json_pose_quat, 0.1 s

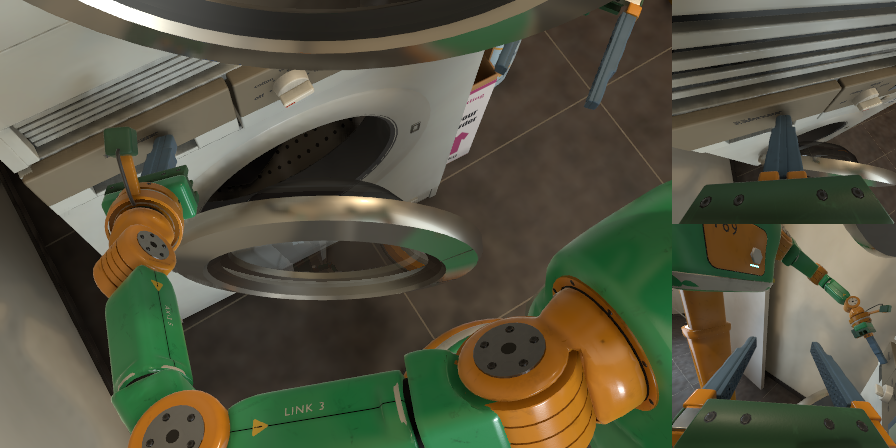R 294 -58 187, -58 81 -7, 82 58 3, 80. L 477 288 73, 68 -33 -66, -32 -94 14, 0. Camera 85 304 883, 26 -15 -95, -52 -86 0
{"right": {"position": [0.294, -0.058, 0.187], "rotation": [0.602, -0.328, -0.654, -0.321], "gripper": 0.080}, "left": {"position": [0.477, 0.288, 0.073], "rotation": [0.130, 0.902, -0.118, 0.394], "gripper": 0.000}}

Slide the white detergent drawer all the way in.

{"right": {"position": [0.296, -0.058, 0.186]}, "left": {"position": [0.473, 0.282, 0.074], "rotation": [0.131, 0.888, -0.109, 0.426], "gripper": 0.040}}
